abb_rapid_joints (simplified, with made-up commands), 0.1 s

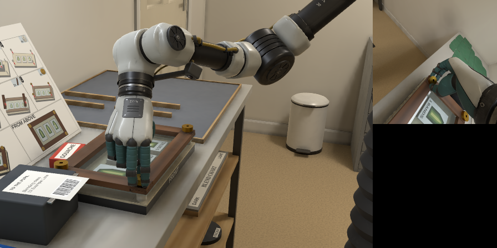R joints 27 35 78 57 -79 -42, 530 -410 68, -1 0 -100, 81 59 -1, 15, tips 13 32 124, 23 63 125, 4 60 124, -10 40 61, -21 40 56. Torso joints 389. Base. Camera 1056 69 434, -76 -55 -35, -60 80 3
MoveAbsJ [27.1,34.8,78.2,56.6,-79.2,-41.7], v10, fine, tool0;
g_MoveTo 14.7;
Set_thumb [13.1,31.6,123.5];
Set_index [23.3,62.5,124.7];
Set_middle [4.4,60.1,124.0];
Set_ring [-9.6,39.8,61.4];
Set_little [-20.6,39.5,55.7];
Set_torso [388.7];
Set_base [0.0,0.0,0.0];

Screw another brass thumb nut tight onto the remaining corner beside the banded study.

MoveAbsJ [19.7,32.0,88.8,38.0,-71.6,-10.2], v800, fine, tool0;
g_MoveTo 0.3;
Set_thumb [20.8,66.1,107.0];
Set_index [20.9,44.6,118.2];
Set_middle [5.2,44.8,117.0];
Set_ring [-9.6,39.8,58.4];
Set_little [-20.7,39.5,53.6];
Set_base [-0.2,0.0,0.0];
